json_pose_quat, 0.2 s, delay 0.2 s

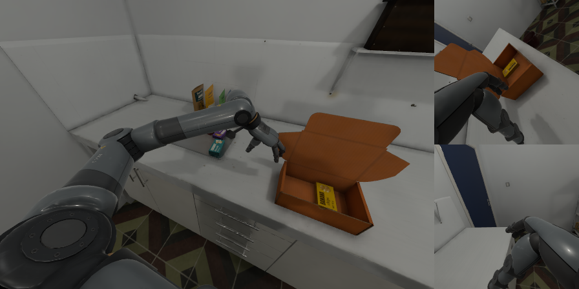R 267 -472 350, 74 -13 -66, -10 -99 9, 96, tips 17 -13 122, 29 106 123, 6 107 125, -18 107 121. L 563 45 138, 25 1 -97, -3 100 0, 91, tips 16 7 124, 29 -101 125, 6 -100 125, -13 -41 67. Base. Head 24 40. Camera 127 36 511, 70 32 -64, 41 -91 0
{"right": {"position": [0.267, -0.472, 0.350], "rotation": [0.062, 0.911, -0.025, 0.407], "gripper": 0.096, "thumb": [0.017, -0.013, 0.122], "index": [0.029, 0.106, 0.123], "middle": [0.006, 0.107, 0.125], "ring": [-0.018, 0.107, 0.121]}, "left": {"position": [0.563, 0.045, 0.138], "rotation": [0.126, -0.017, 0.992, 0.003], "gripper": 0.091, "thumb": [0.016, 0.007, 0.124], "index": [0.029, -0.101, 0.125], "middle": [0.006, -0.100, 0.125], "ring": [-0.013, -0.041, 0.067]}, "base": [0.000, 0.000, 0.000], "head": [0.425, 0.690]}

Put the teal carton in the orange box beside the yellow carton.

{"right": {"rotation": [0.062, 0.911, -0.026, 0.406]}, "left": {"position": [0.603, 0.152, 0.119], "rotation": [0.097, -0.033, 0.995, 0.004], "gripper": 0.090, "index": [0.028, -0.101, 0.125], "middle": [0.006, -0.100, 0.124]}, "head": [0.423, 0.691]}
